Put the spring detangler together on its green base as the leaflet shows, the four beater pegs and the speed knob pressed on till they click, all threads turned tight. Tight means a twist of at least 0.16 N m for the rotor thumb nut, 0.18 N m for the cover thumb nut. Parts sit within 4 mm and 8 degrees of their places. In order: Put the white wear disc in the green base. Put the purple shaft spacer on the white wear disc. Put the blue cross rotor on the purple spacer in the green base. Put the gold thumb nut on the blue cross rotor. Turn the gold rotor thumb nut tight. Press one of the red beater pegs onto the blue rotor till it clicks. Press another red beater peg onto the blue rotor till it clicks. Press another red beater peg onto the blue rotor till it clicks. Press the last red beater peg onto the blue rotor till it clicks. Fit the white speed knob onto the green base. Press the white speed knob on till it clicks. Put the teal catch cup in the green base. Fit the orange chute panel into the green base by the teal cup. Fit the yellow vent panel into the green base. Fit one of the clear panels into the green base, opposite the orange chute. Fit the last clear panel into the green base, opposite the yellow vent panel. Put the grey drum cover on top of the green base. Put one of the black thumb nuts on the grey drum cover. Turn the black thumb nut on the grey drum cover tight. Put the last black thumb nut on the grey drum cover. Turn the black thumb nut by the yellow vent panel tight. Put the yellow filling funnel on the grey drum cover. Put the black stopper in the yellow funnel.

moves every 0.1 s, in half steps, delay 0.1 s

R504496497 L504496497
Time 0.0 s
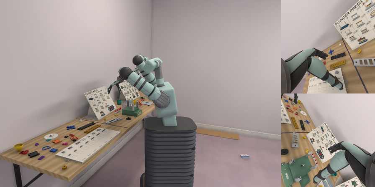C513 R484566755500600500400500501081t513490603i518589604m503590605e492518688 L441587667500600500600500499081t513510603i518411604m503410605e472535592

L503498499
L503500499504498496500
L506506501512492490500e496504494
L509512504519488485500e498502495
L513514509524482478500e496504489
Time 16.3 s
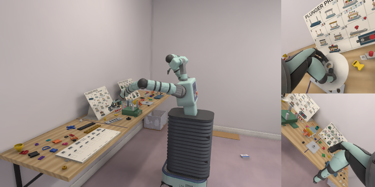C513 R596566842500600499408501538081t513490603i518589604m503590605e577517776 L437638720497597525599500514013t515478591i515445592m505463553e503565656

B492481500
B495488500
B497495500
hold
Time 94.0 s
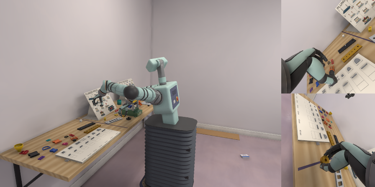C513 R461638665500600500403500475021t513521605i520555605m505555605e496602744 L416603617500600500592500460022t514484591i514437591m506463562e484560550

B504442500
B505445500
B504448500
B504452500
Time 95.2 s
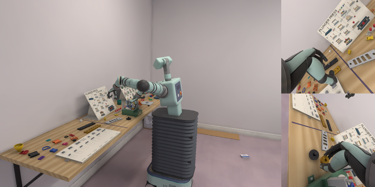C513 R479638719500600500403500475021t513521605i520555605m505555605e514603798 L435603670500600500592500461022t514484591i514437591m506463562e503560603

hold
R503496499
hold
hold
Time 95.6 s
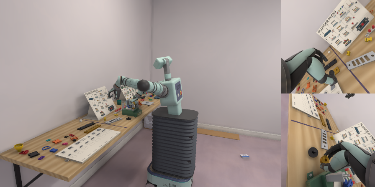C513 R480638721500600500403500475021t513521605i520555605m505555605e515603800 L435603672500600500592500461022t514484591i514437591m506463562e504560605

hold
hold
hold
hold
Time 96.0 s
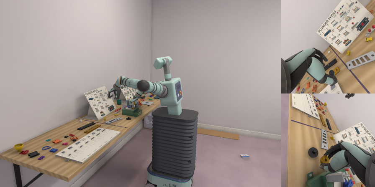C513 R480638721500600500403500475021t513521605i520555605m505555605e515603800 L435603672500600500592500461022t514484591i514437591m506463562e503560605

hold
R502476501
R503454504500498500500
R501434512500492500500
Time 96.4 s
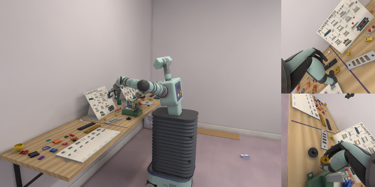C513 R480637721500600500403500475021t513521605i520555605m505555605e514601800 L435603672500600500592500461022t514484591i514437591m506463562e503560605

R498424521500484500500
R495436533500476500500t500507499m500499500
R493456541500470500500
R490472547498466499500
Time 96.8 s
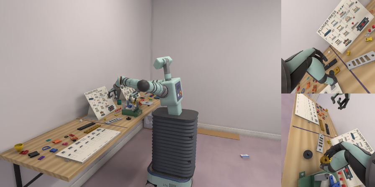C513 R479623725500600501407500464021t513521605i520555605m505555605e515593806 L435603672500600500592500461022t514484591i514437591m506463562e503559605

R490484547498466499500
R492494547500466500500
R493498546500466500500
R491500545499466502500
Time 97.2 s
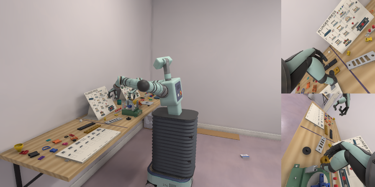C513 R476619735500600500419500441021t512521605i520555605m505555605e521597815 L435603672500600500592500461022t514484591i514437591m506463562e503560605

R491502545499466502500e523530521
R491504545500466500500
R491506545501466498500
R491514545500468500500
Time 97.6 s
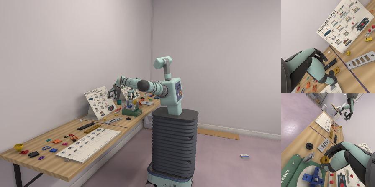C513 R474621745500600499437499422021t512521605i520555605m505555605e526602821 L435603672500600500592500461022t514484591i514437591m506463562e504560605

R492524543500468500500
R494536535502474501500
R496546525502482501500
R500540513
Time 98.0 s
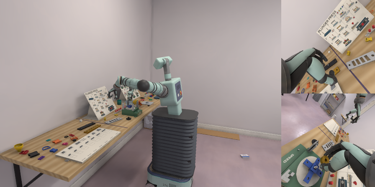C513 R472626754500600500456500410021t512521605i520555605m505555605e529607823 L435603672500600500592500461022t514484591i514437591m506463562e504560605

R502528505500498500500
R504514502
hold
hold
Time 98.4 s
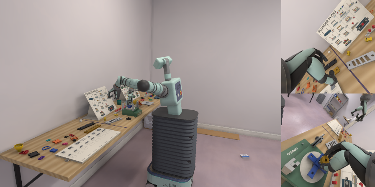C513 R471634755500600500460500408021t512521605i520555605m505555605e531611823 L435603672500600500592500461022t514484591i514437591m506463562e504560605

hold
R502500501t502507498m500498499
R502504501
R503504499
R503502499
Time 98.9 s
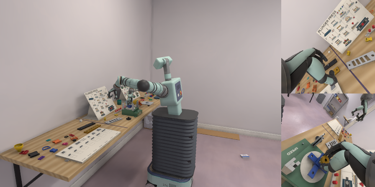C513 R471634755500600500460500408021t512521605i520555605m505555605e531612823 L435603672500600500592500461022t514484591i514437591m506463562e504560605

R502504501
R504504502
hold
hold
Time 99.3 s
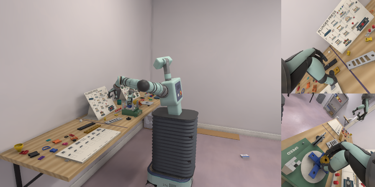C513 R471636755500600500460500408021t513521604i520555605m505555605e532613822 L435603672500600500592500461022t514484591i514437591m506463562e504560605

R502502501t501509498i499493498
R502504501500506500500t501511498m500497499
R502502501500538500500i499492498e511512505
R504498500500574500500t502511498
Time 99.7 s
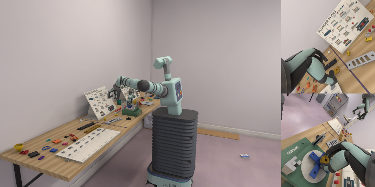C513 R471637755500600500458500409021t512522604i520555605m505555605e532613822 L435603672500600500592500461022t514484591i514437591m506463562e504560605

R504498500502594501500e509500509
R504498500502602501500
R503498499500600500500t504511498m500496499
R503498499499588502500t503508498i499494498m500497499
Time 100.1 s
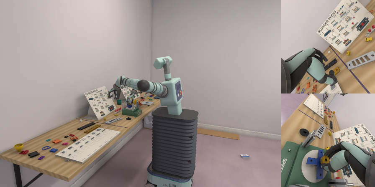C513 R471637755501600501412501453020t511522605i520555606m505555605e533613824 L435603672500600500592500461022t514484591i514437591m506463562e504559605

R503498499499554502500t501503500i500498500m500499500
Rt500499500i500501500m500501500
Ri500502500m500502500
Rt501499500i500503500m500502500
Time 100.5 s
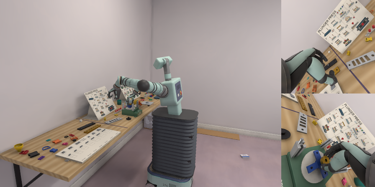C513 R471637755500600499400500494022t510521605i521555606m505555605e530611821 L435603672500600500592500461022t514484591i514437591m506463562e503559605

Rt501498500i500503500m500503500
Rt501495500i500507500m500506500
Rt501494500
Rt501496500m500504500
Rt501499500
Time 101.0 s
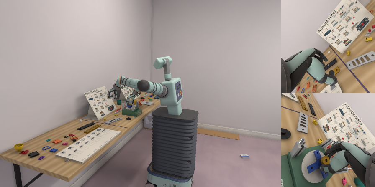C513 R471637755500600499400500493033t511516605i521562606m506561605e530611821 L435603672500600500592500461022t514484591i514437591m506463562e504559605

hold
Ri499500500
R505498498
R520498478e493508487
R529500468500496500500e492510485
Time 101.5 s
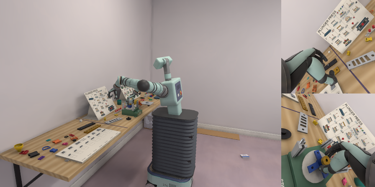C513 R472637754500600499400500493035t512515605i520563606m506563605e530611821 L435603672500600500592500461022t514484591i514437591m506463562e504559605

R518500518500494500500e518506518
R500498572500494500500e541502547
R475498564500496500500e526500529
R461498521500496500500e493500492
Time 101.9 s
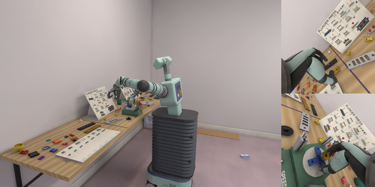C513 R473638759500600500401500489038t512515605i520567606m506564605e533612824 L435603672500600500592500461022t514484591i514437591m506463562e503560605

R477496457500494500500e466500461
R503496417502494501500e459502448
R532496440502496501500
R546496489500496500500t503503500
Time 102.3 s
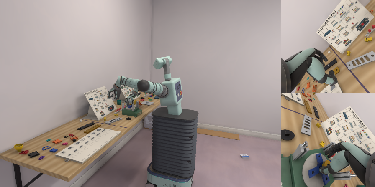C513 R470638750500600500401500485037t511514605i520563606m506563605e528612818 L435603672500600500592500461022t514484591i514437591m506463562e504560605

R529498550500494500500
R498498586500494500500
R469498563500494500500
R459498515500496500500
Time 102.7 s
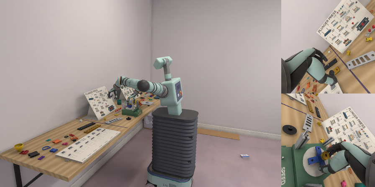C513 R471638760500600500402500480037t513515605i520565606m506564605e534612825 L435603672500600500592500461022t514484591i514437591m506463562e503559605

R480496454500496500500
R511496419500494500500
R537496443499494502500
R548496493499496502500
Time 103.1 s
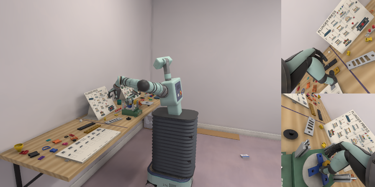C513 R471638750501600500403501477037t512514605i520563606m506563605e529612819 L435603672500600500592500461022t514484591i514437591m506463562e504560605

R523498552500496500500
R489498586500494500500
R463498560500494500500
R459498511500496500500
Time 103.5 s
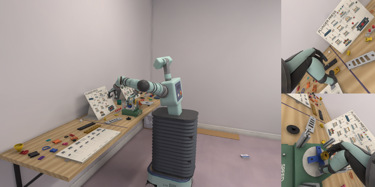C513 R472638760500600500404500473038t513515605i520566606m506565605e535612826 L435603672500600500592500461022t514484591i514437591m506463562e503559605

R484496452500496500500e468508462
R518496419500494500500
R543496445500494500500
R548496497500494500500
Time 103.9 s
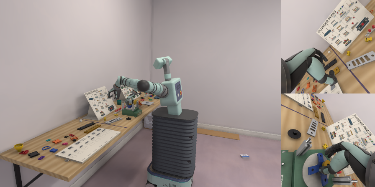C513 R471638750501600500405501469037t512514605i520563606m506563605e530613820 L435603672500600500592500461022t514484591i514437591m506463562e504560605

R521498553
R484498581498496499500
R458498557500494500500
R457498510500494500500
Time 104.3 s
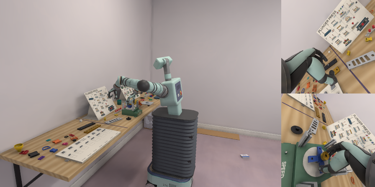C513 R472638760501600500406501465038t513515605i520567606m506565605e535613826 L435603672500600500592500461022t514484591i514437591m506463562e503560605

R488496452502496501500
R527496419501496503500
R547496450499494502500
R548496502500494500500
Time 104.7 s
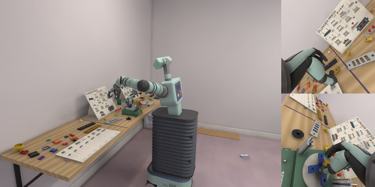C513 R472638750500600500408500461037t512514605i520563606m506563605e530613821 L435603672500600500592500460022t514484591i514437591m506463562e504560605

R515498555500494500500
R476498580498494499500e535504533
R454498553500496500500
R455500505500496500500
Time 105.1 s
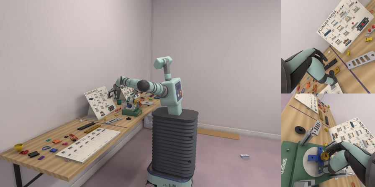C513 R470638760500600500410500456037t513515605i520565606m506564605e536613826 L435603672500600500592500461022t514484591i514437591m506463562e503560605

R491496451500496500500
R534496423500496500500
R553496452499494502500
R547496503499494502500
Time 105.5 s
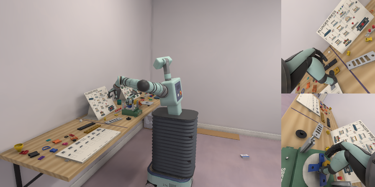C513 R472638750500600500412500453037t512514605i520563606m506563605e531613821 L435603672500600500592500460022t514484591i514437591m506463562e504560605

R511496555500494500500
R470498579500494500500
R449500548500496500500
R455498500500496500500
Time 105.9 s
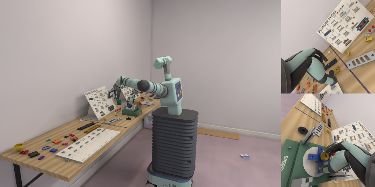C513 R470638760500600500414500449037t513515605i520565606m506564605e536613827 L435603672500600500592500461022t514484591i514437591m506463562e503560605

R496496449500494500500
R536496424e477510466
R536494446500498500500
hold
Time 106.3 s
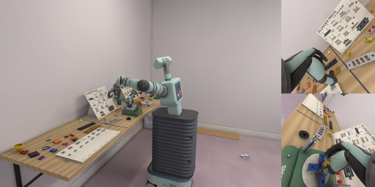C513 R472638750500600500416500446038t511513605i520563606m506563605e532613822 L435603672500600500592500460022t514484591i514437591m506463562e504560605

R504498497
hold
hold
hold
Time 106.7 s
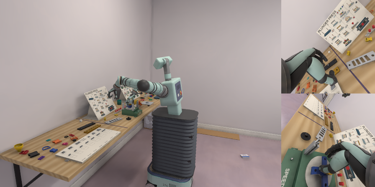C513 R472638748501600500416501446036t513515605i520563606m506563605e531614821 L435603672500600500592500461022t514484591i514437591m506463562e503559605

R525496512502498501500
R539496530500494500500
R505498558500494500500
R464498573500494500500
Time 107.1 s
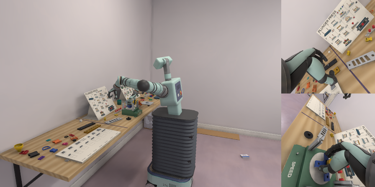C513 R476637753500600500417500444036t513515605i520563606m506563605e534614824 L435603672500600500592500461022t514484591i514437591m506463562e504559605

R447498543500496500500
R457498497500496500500
R501496449500494500500
R545496428501494503500e483512476
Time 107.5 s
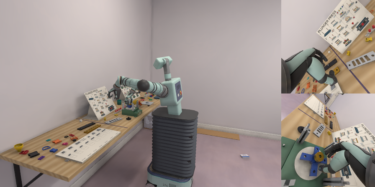C513 R467638757501600500419501441036t513515605i520563606m506563605e534612825 L435603673500600500592500461022t514484591i514437591m506463562e503559605

R559494462501496503500e507514499
R548496511500496500500
R502498555498494499500
R457500573498494499500
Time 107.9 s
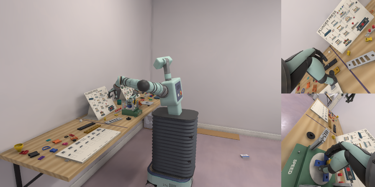C513 R475637755500600500423500437037t513515605i520563606m506566606e536614826 L435603672500600500592500461022t514484591i514437591m506463562e504559605

R442500540500496500500
R457498492500496500500
R505496449502494501500
R551496434502494501500
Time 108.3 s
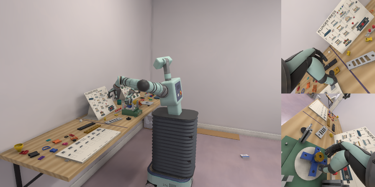C513 R468638755501600500425501434036t512515605i520563606m506563605e533613823 L435603672500600500592500461022t514484591i514437591m506463562e503559605

R563494467499494502500
R547496514
R497498555498496499500e524504523
R451498567499494497500e507500508
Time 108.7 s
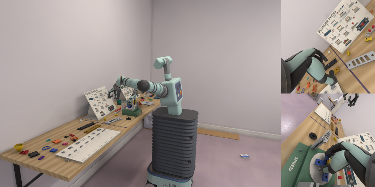C513 R477637753500600500427500431036t513515605i520563606m506563605e535613826 L435603672500600500592500461022t514484591i514437591m506463562e504559605

R438500534501494498500
R459498488502494501500
R511496450
R557496439501496503500
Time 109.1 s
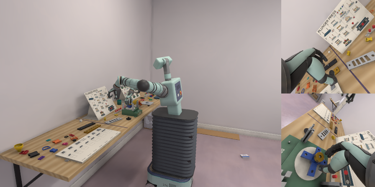C513 R468638755501600500431501428036t511514605i520563606m506563605e532613823 L435603672500600500592500461022t514484591i514437591m506463562e503560605

R565494472499494502500
R545496518500494500500
R491498554498494499500
R445498562498494499500
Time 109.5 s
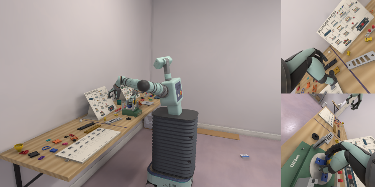C513 R477637754500600500434500425036t513515605i520563606m506563605e535614826 L435603672500600500592500461022t514484591i514437591m506463562e504560605

R437500529501496498500
R461498485500496500500
R515496452502496501500e483510476
R562494443501494503500
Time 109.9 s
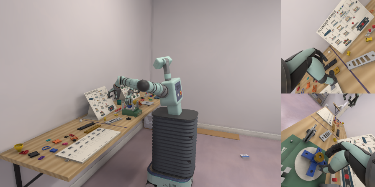C513 R467638756501600500437500423036t513515605i520563606m506563605e532612824 L435603672500600500592500461022t514484591i514437591m506463562e503559605

R567494477499494502500
R545496522500494500500
R488500552
R438500557498496499500
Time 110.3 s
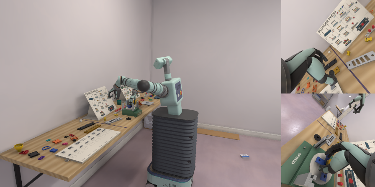C513 R477637754500600500440500420036t513515605i520563606m506563605e536614826 L435603672500600500592500461022t514484591i514437591m506463562e504560605

R435498523500494500500
R462498481500494500500
R520496452502496501500
R568496449502496501500
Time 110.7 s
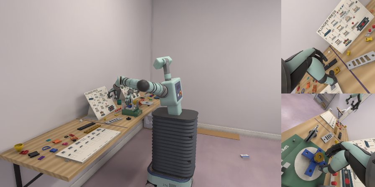C513 R467638756501600500444500417036t513515605i520563606m506563605e532612823 L435603672500600500592500461022t514484591i514437591m506463562e503560605

R571496484500494500500
R541496525500494500500e530510526
R484496550498494499500e514504512
R437500551498494499500e487496489
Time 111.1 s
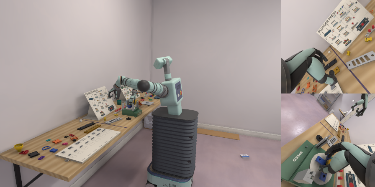C513 R477637755500600501447500415036t513515605i520563606m506563605e535613826 L435603672500600500592500461022t514484591i514437591m506463562e504560605

R433500518500496500500
R464498478502496501500
R523496453502496501500
R571494455499496502500
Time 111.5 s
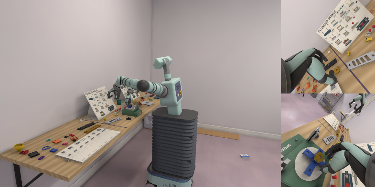C513 R468638754501600501451501413037t511514605i520563606m506563605e531612822 L434603672500600500592500460022t514484591i514437591m506463562e503560605

R572494491499494502500
R539496529500494500500
R479498547498494499500
R430500546498494499500
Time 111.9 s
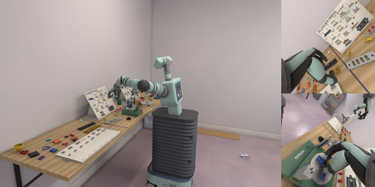C513 R475637756500600499455499411037t513515605i520563606m506567606e535613826 L435603672500600500592500461022t514484591i514437591m506463562e504560605

R432500511503496499500
R466498474502496501500
R529496454499494502500e494512486
R572494458e516518508
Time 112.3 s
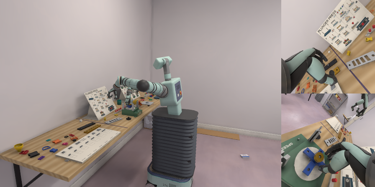C513 R467638755501600500458500409036t513515605i520563606m506563605e530611821 L434603672500600500592500461022t514484591i514437591m506463562e503560605

R546496492500498500500
R502500523
R486500524
R493500510500500500500
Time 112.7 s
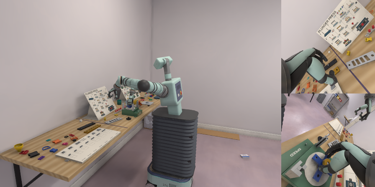C513 R473638754500600500460500408036t513515605i520563606m506563605e532613823 L435603672500600500592500461022t514484591i514437591m506463562e504560605

R501498503
hold
hold
hold
